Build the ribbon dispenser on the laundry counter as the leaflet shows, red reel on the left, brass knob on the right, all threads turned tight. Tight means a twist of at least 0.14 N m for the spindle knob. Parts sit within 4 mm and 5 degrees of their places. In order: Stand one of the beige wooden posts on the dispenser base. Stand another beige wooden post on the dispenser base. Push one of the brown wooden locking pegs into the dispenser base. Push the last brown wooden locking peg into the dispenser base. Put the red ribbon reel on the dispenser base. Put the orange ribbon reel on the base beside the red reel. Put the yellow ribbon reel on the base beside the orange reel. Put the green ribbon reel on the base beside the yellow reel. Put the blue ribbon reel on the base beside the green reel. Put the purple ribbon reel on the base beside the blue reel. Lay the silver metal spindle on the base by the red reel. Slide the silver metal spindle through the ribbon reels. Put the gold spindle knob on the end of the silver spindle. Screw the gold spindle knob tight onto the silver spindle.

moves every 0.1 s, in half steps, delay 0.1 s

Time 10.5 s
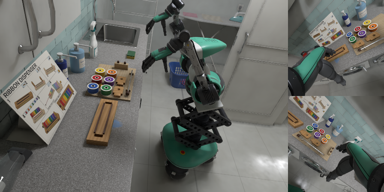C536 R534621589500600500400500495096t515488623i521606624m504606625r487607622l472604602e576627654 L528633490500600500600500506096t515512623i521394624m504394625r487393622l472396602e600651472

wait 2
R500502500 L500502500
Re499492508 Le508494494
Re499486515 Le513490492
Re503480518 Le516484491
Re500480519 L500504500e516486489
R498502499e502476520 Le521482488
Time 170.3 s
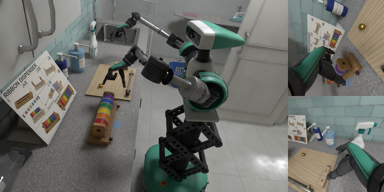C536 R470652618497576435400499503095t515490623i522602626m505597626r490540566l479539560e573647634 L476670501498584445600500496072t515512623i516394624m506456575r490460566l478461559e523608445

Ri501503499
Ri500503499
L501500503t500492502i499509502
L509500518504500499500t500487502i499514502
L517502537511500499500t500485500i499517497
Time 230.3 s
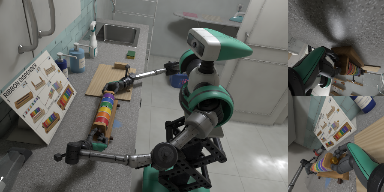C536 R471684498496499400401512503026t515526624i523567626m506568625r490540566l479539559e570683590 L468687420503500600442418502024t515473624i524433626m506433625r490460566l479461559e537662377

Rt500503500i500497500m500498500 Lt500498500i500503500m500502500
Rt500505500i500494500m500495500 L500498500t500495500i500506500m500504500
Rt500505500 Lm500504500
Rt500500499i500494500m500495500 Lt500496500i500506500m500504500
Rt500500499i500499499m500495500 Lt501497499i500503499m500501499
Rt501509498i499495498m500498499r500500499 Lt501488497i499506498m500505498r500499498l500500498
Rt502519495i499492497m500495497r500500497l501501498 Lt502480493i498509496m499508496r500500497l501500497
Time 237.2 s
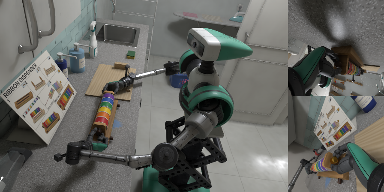C536 R471684498497499400401512503027t515526624i524568626m507568626r490540566l479539560e569683590 L468686420502500600442418501026t515474625i523433626m507433625r490460566l479461560e537662376

Rt500505500i500493500m500494500 Lt500494500i500507500m500506500
Ri499497499m500498499 L500498500t500497499i500503499m499502499
Rt501511497i499494498m499495498r500500499l500500499 Lt501488496i499507497m499505497r500500498l500499498
Rt502519494i498490497m499491496r500500497l500500497 Lt502480493i498510496m499508496r500500497l501500497
R501498498500500487500t502522492i498488496m499490495 L502498501501500511500t502477492i498512496m500510496
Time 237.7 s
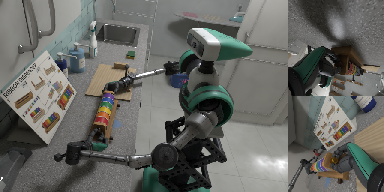C536 R471684498497499400401512503020t515529625i524563626m506564626r490540566l479539559e569683590 L468686420502500600443418501018t515470625i524437626m506437625r490460566l479461559e537662376

R499498497498500461500t502522492i498487495m500489495r500500497 L501498498500500532500t502479492r500500497l501499497
R501498498497500440500i498487496r500500497l501501498e456398542 L503500499501500549500t501480493r500500497l501500497e543498460
R500498500496500429500l501501498 L502500501501500559500
R499498502498500413500i498489497r500500497l501501498 L503500499503500573500r500500497l500500498
R497498501498500398500t504522493r500501497l500500498 L503500499504500583500
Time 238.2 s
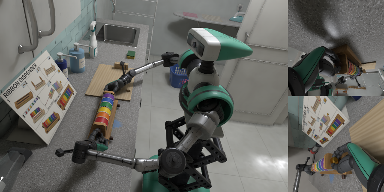C536 R471684497497498400412547501017t514530624i524562626m506563625r490540561l479540555e562666596 L468686420502500600470405501015t515468624i524437626m506438625r490460561l479461555e545662369

R497498501498500387500 L503498499504500590500i498512496r500499497l500499498
R498498499496498385500r500501497l500500498 L500498500502500594500
R498498499496498385500e432482458 L500498500504500596500
R498498499496498385500 L501498498504500596500r499499498l500499499e565496475
R498498499496498385500t505523492r500501499l500501499 L500498500506500597500
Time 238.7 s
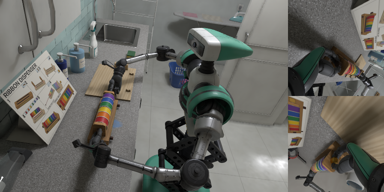C536 R471684498497499400489599499017t513530624i524561626m507563625r490541557l479541553e548656592 L468686420503500600548412499015t516468624i524437626m506438625r491459558l479460552e564662359

R499498497494498384500 L498496499506500597500
R499500497493498384500 L499500497506500595500
R499500497494498392500t506523492r499502499l500501499 L500500494504498590500r500498499l500499499
R499498497496498431500 L500500494504496558500
R501498498497500472500
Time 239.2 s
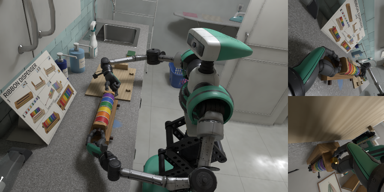C536 R471684498497500400578562498017t514530624i524561626m507563625r490542556l478542551e532657573 L468686420503501600597477497015t515468624i524437626m506438625r490458556l478459551e575676363

R502500501 L501498496501500504500
hold
hold
hold
hold
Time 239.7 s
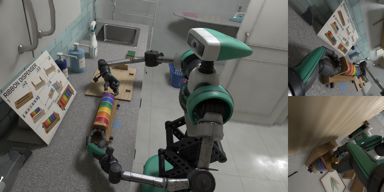C536 R471684497498500400586552498017t515530624i525562626m507563625r490543556l478542551e530657570 L468687419502500600599488498015t515468624i524437626m506438625r490457556l478458551e576680365

hold
hold
hold
hold
hold
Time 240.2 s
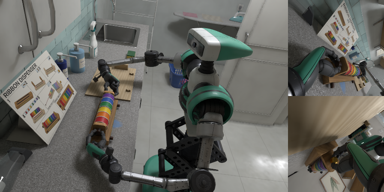C536 R471684497498500400586552498017t515530624i525562626m507563625r490543556l478542551e530657570 L468687419502500600599488498015t515468624i524437626m506438625r490457556l478458551e576680365

hold
hold
hold
Ri497488495m499489496
hold
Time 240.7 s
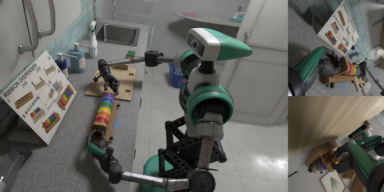C536 R471684497498500400586552498017t515530624i525562626m507563625r490543556l478542551e530657570 L468687419502500600599488498015t515468624i524437626m506438625r490457556l478458551e576680365

hold
hold
hold
hold
hold
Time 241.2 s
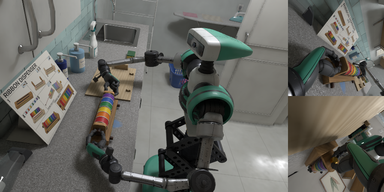C536 R471684497498500400586552498017t515530624i524562625m506562625r490543556l478542551e530657570 L468687419502500600599488498015t515468624i524437626m506438625r490457556l478458551e576680365

hold
Rt502516495i499491497m500493497 Lt501485495i498509497m500506497
Rt501505499i500497499m500498499 Lt500496499i499503499m500502499
Rt500499500i500501500m500501500 Lt500501500i500499500m500499500
Rt500499500i499501500m500501500 L501498498t500501500i500499500m500499500
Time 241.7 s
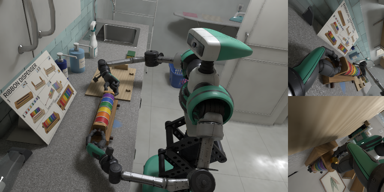C536 R471684497498500400586552498018t515530624i524562626m506563626r490543556l478542551e530657570 L468687419502500600599488498016t515469624i524437626m506438625r490457556l478458551e576680365

Rt500498500i499502500m500502500 Lt500501500i500498500m500498500
Rt501498500i500502500m500502500 Lt500502500i500497500m500498500
Rt501497500i500504500m500504500 Lt501503500i500497500m500498500
Ri500503500m500503500
Rt500499500r500498504l501498503 Lt500501500
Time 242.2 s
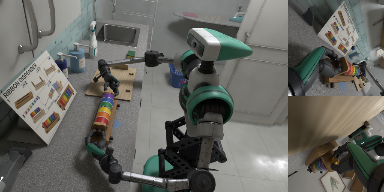C536 R471684498497499400586552497025t515526625i524566626m506566626r490543556l478542551e530658570 L468686419502500600599487498023t515472624i524434626m506434626r490457556l478458551e576680365

Rl501497504 Lr500501502l500501501
R500498500501500504500r500498507l500498504 L501500498499500496500r500502506l501502505
R499498508501500517500r500500504l501498503e507488517 L502500494499500483500r500502504l500502504
R499496515503500535500r500500503l501498503 L501502490499500466500r500502507l501502506
R503498511504500565500r500500502l501499503 L502500494500500443500
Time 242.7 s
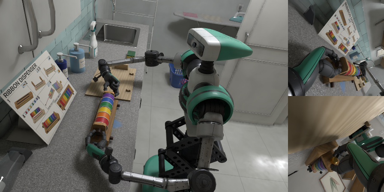C536 R470684498497499400583556497028t515525625i524568626m506568626r490541562l478540555e531657572 L468687418502500600598482498025t515473624i524433626m506433626r490459560l478460554e576678364

R503498505504500588500r500500502 L501498498498500425500r500501505l501501504
R503498503504500601500r500500502 L500498500496500418500r500500502
R502498501504500602500r500500502l500500501e562492567 L501498498496500417500
R502498501504500602500 L501498498496500417500r500500501
R502498501504500602500r500499501l500501501 L499498496496500417500
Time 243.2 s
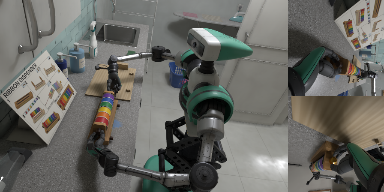C536 R471684499497500400523597499028t515525625i524568626m506568626r490541565l479538558e543655587 L469686418502499600569428498025t515473624i524433626m506433626r490460565l479461559e569662357

R502498501504500602500 L498498499496500417500
R502500501504500602500 L497500501496500417500
R502500501504502602500 L497498501496502417500
R502502501502502600500 L499498502498502419500
R502502501502500589500 L499498504499502428500
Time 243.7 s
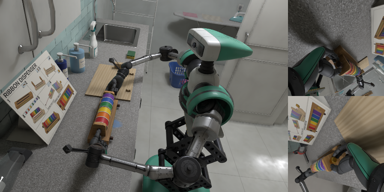C536 R471684499498500400436577502028t515525625i524568626m506568626r490540566l478539559e558658597 L468686417502500600502400500025t515473624i524433626m506433626r490460566l479461559e554662364

R500502500503500579500 L499500504499502439500
R501502498502500568500 L500500506499502445500
R501504492499502552500 L500500513499500453500
R499504491496502537500 L498498518499500466500
R498502493497502520500 L500498513499502483500
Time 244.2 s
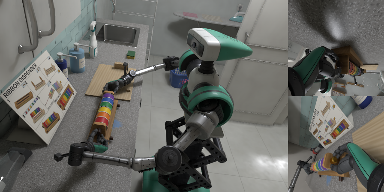C536 R472684499498501400402520502028t515525625i524568626m506568626r490540566l478539559e567677593 L468686418502500600449414501025t515473624i524433626m506433626r490460566l479461559e539662374

L501500504502502494500
hold
hold
hold
hold
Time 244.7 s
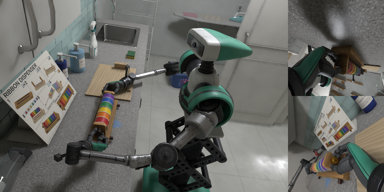C536 R471684498497499400401511503028t515525625i524568626m506568626r490540566l478539559e569683590 L468686420503499600442418501025t515473624i524433626m506433626r490460566l479461559e537662377

Rt500503500i500496500m500497500 Lt500497500i500503500m500503500
Rt500506500i500494500m500494500 Lt500495500i500506500m500506500
Ri500494500 Lt500495500
Rt499505500m500494500 Lt500495500i499501500m500506500
Rt500504499i500496499m500498499 Lt500496499i499504499m500502499
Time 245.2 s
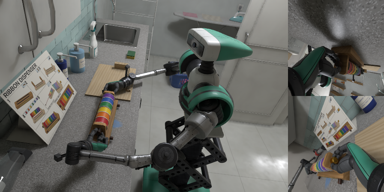C536 R471684498497499400401511503021t516528625i524564626m506564626r490540566l478539559e569683590 L468686420503499600442418501019t515470625i525436626m506437626r490460566l479461559e537662377

Rt501513496i499493497m500494497r500500498l501500498 Lt501488496i498507498m500506497r500500498l500499498
Rt502520493i498489496m500491495r500500497 Lt501484495i499510497m499507496r500500497
Rt502522492i498489496m500490495l501500497 Lt501485495l501500497
R502500501499500496500i498488496m499489495r500500497 L502498501499500502500t501485496i499510497m499508497r500500497l501500498
R501498498498498474500r500500497l501500498 L502498501499500521500t501485495i498510497r500500497l501500498
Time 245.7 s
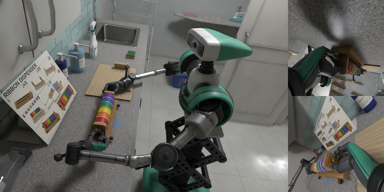C536 R471684497497499400401512503017t516530624i524563625m506563625r490540564l479539557e569683589 L468686420503499600442418501016t515469624i524437626m506438625r490460564l479461557e537662377

R500498500498498449500l500500498 L501500498501500542500t501484495l500500498e537498464
R499498502499500434500m500490496r500500497l500500498e455392540 L500500500502500556500i498511497r500500497l500500498
R501498503497500421500 L502500501503500566500
R499498502496500404500i498489497r500501497l500501498 L503500499503498579500t501482494i498512496m500508496r500499497l500499498
R497498501498500392500 L503500499502498587500t501481493m500509496l500499498
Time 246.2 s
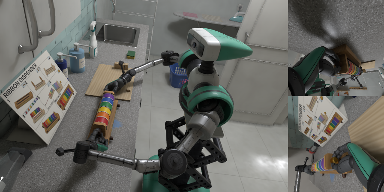C536 R471684497498498400416554501017t515530624i524562625m506563625r490540560l479539554e561664597 L468686420503500600476403500015t515468624i525437626m505439625r490460560l479461554e546662368

R498498499498500387500e442464477 L501498498503500592500t502479493i497513496r500499498
R498498499496498385500r500501498l500501498 L501498498504500594500r500499498l500499499
R498498499496498385500 L501498498504500596500l500499499
R499498497494498384500 L501498498504498596500r499499499
R499498497494498384500t504522493r500501499l500501499e429498430 L501498498506500597500
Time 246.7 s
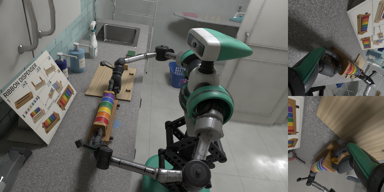C536 R471684497497500400499600500017t514530624i524561625m506563625r490541557l478541551e546655590 L468686420503500600555417498015t516468624i524437626m505439625r490459557l478459552e566662358

R499498497494498384500 L499498497506500597500
R499500497494498384500 L499498496506498597500t500479492r500498499
R499500497494498410500 L500500494504496575500t500482494i498512496m501508497
R501498498494498454500 L500500494502498539500t500485496i498510497m501506498
R502498501496500486500 Lt500483494i498511496m500507497
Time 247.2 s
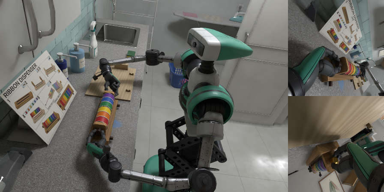C536 R471684497498500400582557498017t515530624i524562626m506563625r490542556l478542551e531657571 L468687419502500600598482498015t515468624i524437626m506439625r490457556l478459551e575679364

L501498498501500503500t501481493i498512496m500509496
Lt501478492i498513495
Lm500510496
hold
Li497512496
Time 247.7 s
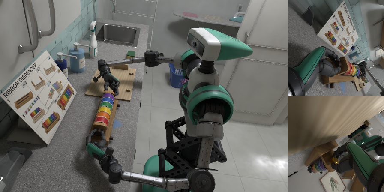C536 R471684497498500400586552498017t515530624i524562626m506563625r490542556l478542551e530657570 L468687419502500600599488498015t514468624i525438626m506439626r490457556l478459551e576681366

hold
hold
hold
hold
Lt503479493
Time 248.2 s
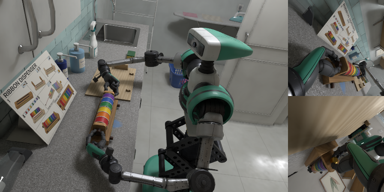C536 R471684497498500400586552498017t515530624i524562626m506563625r490542556l478542551e530657570 L468687419502500600599488498015t514468624i524437626m506439626r490457556l478459551e576681366

hold
hold
hold
hold
hold
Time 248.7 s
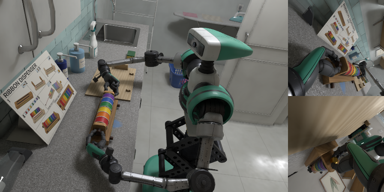C536 R471684497498500400586552498017t515530624i524562626m506563625r490542556l478542551e530657570 L468687419502500600599488498015t514468624i524437626m506439626r490457556l478459551e576681366

Rt504521493m500490496r499501500 Lt503480493m500509496
Rt502510497i499495498m500495498r500501500 Lt501490497i499506498m500505498
Rt499500500i500501500m499500500r500499500 Lt500501500i500499500m500500501
Rt499499500m500501500r500499500 Lm500499500
Rt500498500i500501500m500502500 Lt500501500i500498500m500498500
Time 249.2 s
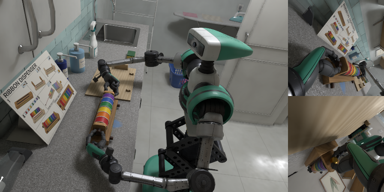C536 R471684497498500400586552498019t516529624i524563626m506563625r490542556l478542551e530657570 L468687419502500600599488498017t514469624i524437626m506438626r490457556l478459551e576681366

Rt500498500i500502500m500502500 Lt500501500i500498500m500498499
Rt500497500i500503500m500503500 Lt500503500i500496500m500497499
Ri500503500 Lt500503500m500497499
Ri500503500r500500502l500499501
Rr500501504l500499503 Lt501501500r500502502l500501502
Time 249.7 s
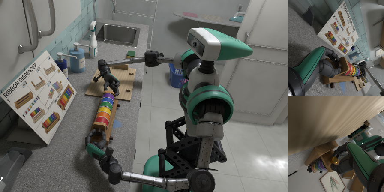C536 R471684497498499400586552498026t515526624i524567626m506567626r490542556l478542551e530658570 L468686419502500600599488498025t514473625i524433626m506434625r490457556l478459551e576681366

Rr500499505l501498506 Lt501500500i500501500r500501504l501503503
R501500504501500509500r500499503l501499504 L501500498499500489500r500502507l500502505
R501498511503500524500r500497504 L503500492500500475500m500501500
R500496513504500550500i499499500r500498503l500500502e524482548 L503498492498500455500r500500504l500500502e492436461
R501498509503500579500t500501500r500499503e541480566 L501498496499500434500r500500502l501500502e480414458
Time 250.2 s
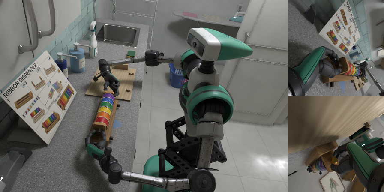C536 R471684498498500400581558498028t515525624i524568626m506568626r490540561l478540556e531657572 L468687418502499600598479498026t514474625i524433626m506433625r490459562l478461556e576678364

R503500503504500596500r500500502 L499498497497500421500r500500502
R502496501504500602500l500500502 L499496497496500417500
R502498501504500602500r500501501 L499498497496500417500r500500502l500500502
R502498501504500602500r500501501 L499500497496500417500r500501501
R502500501504500602500r500501501l501499501e564502549 L498500499496500417500r500501501
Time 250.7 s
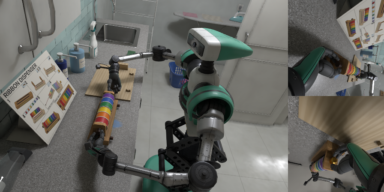C536 R471684499497500400514599500026t515526624i523568626m506568626r490539565l478540558e544655589 L468686418502499600564423498025t514474625i524433626m506433625r490459565l479461558e568661357

R502500501504500602500 L498500499496500417500
R502500501504500602500r500500501 L497498501496502417500
R502500501503500604500 L499498504498502417500
R502500501502502596500 L499498504498502423500
R502502501502502583500 L499500504499502434500
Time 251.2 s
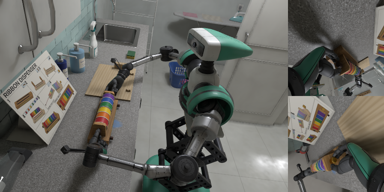C536 R471684499498500400429570502026t515526624i523568626m506568626r490540566l479539560e559659597 L468686417501499600494400499025t515474625i524433626m506433625r490460566l479461559e552662365

R500502500503500573500 L499500504499502441500
R499502496501500561500 L501500509498502449500
R499504491497502547500 L501500515499502460500
R499504491497502528500 L499500515498500474500
R499502496
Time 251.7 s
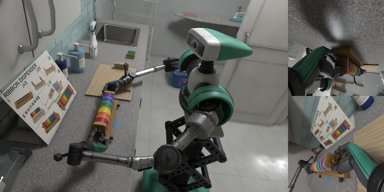C536 R471684498498500400401516502026t515526624i523568626m506568626r490540566l479539560e568679592 L468686419502500600447415501025t515474625i524433626m506433625r490460566l479461559e538662375

L501500503501500498500
hold
hold
Rt500504500i500494500m500495500 Lt500495500i500505500m500504500
Rt500505500i500493500m500494500 Lt500494500i500506500m500505500
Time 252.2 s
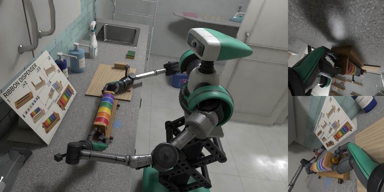C536 R471684498497499400401512503026t515526624i523568626m506568626r490540566l479539560e569683589 L468686420502500600442418501025t515474625i524433626m506433625r490460566l479461559e537662376

Rt500505500i500493500m500494500 Li500507500m500505500
Rt500502499i500496499m500499499 Lt500499500i499503500m500501500
Rt501510497i499493497m500496497r500501498l500500499 L500498500t501491497i499506498m500504498r500500499l500500499
Rt502518494i499490496m500492496r500500497l500500497 Lt502482494i498509496m500507496r500500497l501500497
R503498499499500491500t502522493i498488496m500490496 L500498500500500506500t502481494m500508496
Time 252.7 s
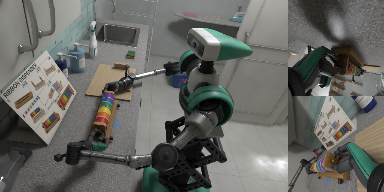C536 R471684497497499400401512503020t515529624i524563626m506564625r490540566l479539559e569683589 L468686420502500600442418501018t515470625i524437626m506437626r490460566l479461559e537662376

R501498498498500468500r500500497 L501498498501500528500t502485495m500506497r500500497
R500498500498500444500r500500497l501501498e458398545 L503498499501500547500r500500497l501499497
R501498503498500432500l501501498 L503500499502500558500t501486496
R499498502499500415500r500500497l501501498 L503500499502500570500t500484495i498510497m500507498r500500497e563498451
R497498501498500400500l500500498 L503498499502500583500t501481494i498511497m500508497r500500497l500500498
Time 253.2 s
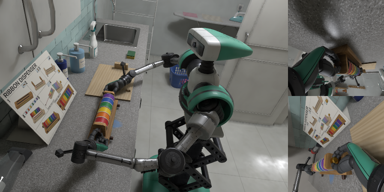C536 R471684497497498400410544502017t514530624i524562626m507563625r490540561l479540555e562667596 L468686420502500600468405501016t516469624i524437625m506438624r490460561l479460555e544663370

R497498501497500389500 L503498499504500590500t501480493i498512496l500500498
R498498499496498385500t504521493r500501497l500500498 L503498499504500594500m499509496r500499497
R498498499496498385500 L501498498504500596500l500499499
R498498499496498385500 L501498498504500596500e566492473
R498500499494498384500t505521493r499501499l500501499 L500498500504500596500
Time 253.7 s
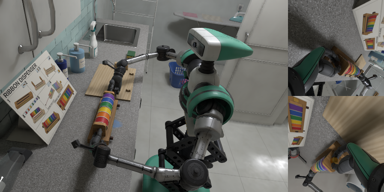C536 R471684497497499400484599500017t514530624i524562626m507563625r491541558l479540553e549656592 L468686420503500600545411499015t516468624i524437626m506438625r490459557l479460552e564662359

R498500499494498384500 L500498500504500596500t500481493r499499499l500499499
R498500499494498384500 L499500497506500597500
R499500497494498386500r500501499l500501499 L499500496504498594500
R499500497495498420500 L500502494504496565500r500498499e521588545
L500500494501498528500
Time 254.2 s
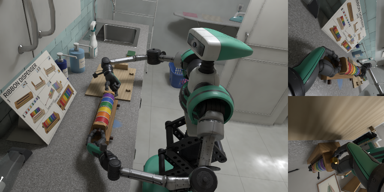C536 R471684497497500400577564498017t515530624i524562626m507563625r490542557l478541552e532657574 L468686420503501600597475497015t515468624i524438625m505438625r490458556l478459551e574675362

R502500501498500493500
hold
hold
hold
hold
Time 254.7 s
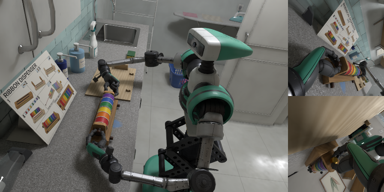C536 R471684497498500400585552498017t515530624i524562626m507563625r490542556l478542551e530658570 L468687419502501600599488498015t514468624i524438625m505438625r490457556l478458551e576680365

hold
hold
hold
hold
hold
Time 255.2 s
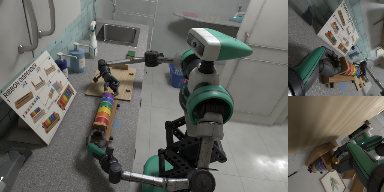C536 R471684497498500400585552498017t515530624i524562626m507563625r490542556l478542551e530658570 L468687419502501600599488498015t514468624i524438625m505438625r490457556l478458551e576680365

hold
hold
hold
hold
Rt504518494i498490497m499492497r500501500 Lt501483495i498510497m500507497
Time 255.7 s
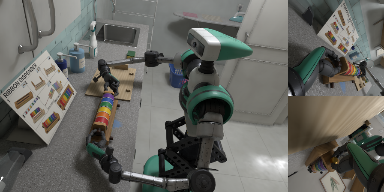C536 R471684497498500400585552498017t515530624i524562626m507563625r490542556l478542551e530658570 L468687419502501600599488498015t514468624i524438625m505438625r490457556l478458551e576680365

Rt502508498i499496499m500497499 Lt500493498i499504499m500503499
Rt500499500i500501500m500501500r500499500 Lt500501500i500499500m500499500
Rt500499500i500501500r500499500 Lt500501500i500499500m500499500
Rt500498500i500502500m500502500 Lt500501500i500498500m500498500
Rt500498500i500502500m500502500 Lt500502500i500497500m500498500
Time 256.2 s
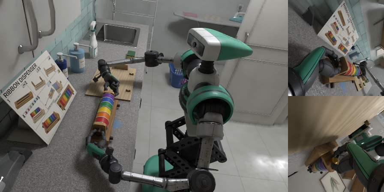C536 R471684497498500400585552498021t515528624i524564626m507564625r490542556l478542551e530658570 L468687419502501600599487498019t514470624i524437626m505436625r490457556l478458551e576680365

R500498500t500498500i500503500m500503500
Rt500498500
Rt500499500i500503500r500499502l500499501 Lt501501500i500499500r500501502l500501502
Rr500499506l501497503 Lm501500500r500502506l500502505
Rl500499504 Lt501501500r500502504l500501504
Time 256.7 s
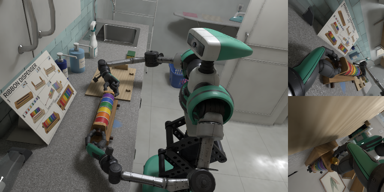C536 R471684497498499400585552498027t515525624i524567626m507567625r490542556l478542551e530658570 L468686419502501600599487498023t514472624i524434626m505434625r490457556l478459551e575680365

R501498504500500513500i500500499l500499503e506490515 L501500496502500488500r500503504l501502503
R502498513501500528500r500500502l500501504 L501502490501500473500r500502504l501501504
R502498513504500556500r500500502l501499504 L501500490498500449500l501501504
R502498507504500582500l501499504 L501498496498500430500
R502498501503500598500r500500502 L501498498498500419500r500500502
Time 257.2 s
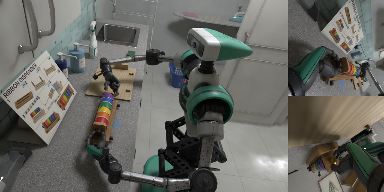C536 R471684499497500400573568498027t515525624i524568625m507568625r490541563l478540557e533656576 L468687417502500600595468498024t515473624i524433626m506434625r490461564l479461558e575673361

R502500501504500602500r500500502e559492568 L501500498496500417500
R502498501506500603500 L499498497494500416500r500499501
R502498501506500603500r500500502 L499498497496500417500r500499501
R502498501504500602500 L498498499496500417500
R502500501504500602500 L499500502496500417500
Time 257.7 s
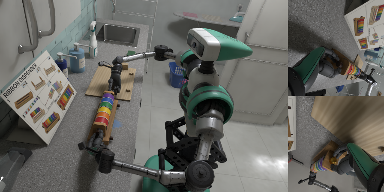C536 R471684499497501400491600501027t515525624i524568625m507568625r490541565l479539559e548655592 L468686417502499600549413498024t515473624i524433626m506434625r490460565l479461559e565661358

R502502501504500602500 L499498502496500417500
R502500501502500602500 L499498502498502417500
R502502501501500591500 L497500503499502426500
R500502500501500580500 L498500506498502436500
R501502498502500570500 L501500504498502442500
